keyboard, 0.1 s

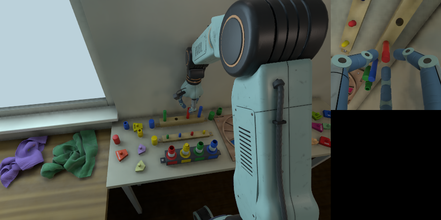R 112 547 517, 0 100 -1, -15 1 99, 29, tips 0 -23 147, 20 11 147, -19 12 147. Base. Camera 661, 0 74 67, 100 0 0

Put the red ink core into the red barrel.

> f2 x10
